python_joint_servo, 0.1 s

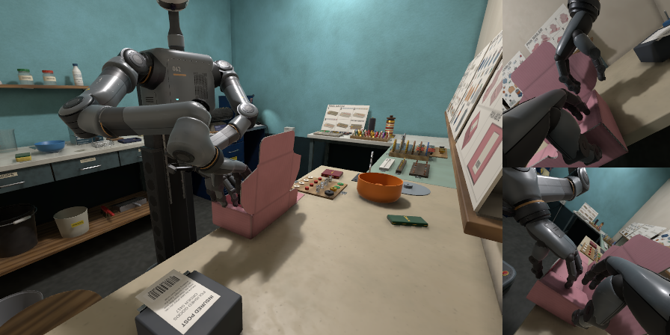R joints 29 52 -26 86 104 -76 -72, 555 -229 942, 0 19 -98, 2 98 19, 49, tips 17 13 124, 26 78 125, 6 80 125, -16 80 121. L joints 54 -3 -97 73 -2 -91 115, 487 -184 884, 38 5 -93, -92 -13 -38, 59, tips 17 -9 124, 27 -84 125, 6 -84 125, -16 -85 121. Torso joints 747. Base. Camera 962 -664 1204, -59 75 -30, 79 62 -1
right.servo_j([0.512, 0.914, -0.460, 1.508, 1.816, -1.327, -1.249])
right.gripper.move(0.049)
right.move_thumb(0.017, 0.013, 0.124)
right.move_index(0.026, 0.078, 0.125)
right.move_middle(0.006, 0.080, 0.125)
right.move_ring(-0.016, 0.080, 0.121)
left.servo_j([0.948, -0.048, -1.690, 1.277, -0.037, -1.589, 2.012])
left.gripper.move(0.059)
left.move_thumb(0.017, -0.009, 0.124)
left.move_index(0.027, -0.084, 0.125)
left.move_middle(0.006, -0.084, 0.125)
left.move_ring(-0.016, -0.085, 0.121)
torso.move(0.747)
base.move(0.000, 0.000, 0.000)

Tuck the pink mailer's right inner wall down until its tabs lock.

right.servo_j([0.522, 0.884, -0.472, 1.476, 1.810, -1.324, -1.272])
right.gripper.move(0.047)
right.move_thumb(0.017, 0.015, 0.124)
right.move_middle(0.006, 0.078, 0.125)
right.move_ring(-0.016, 0.078, 0.121)
left.servo_j([0.948, -0.049, -1.689, 1.273, -0.031, -1.583, 2.008])
left.gripper.move(0.058)
left.move_index(0.027, -0.081, 0.125)
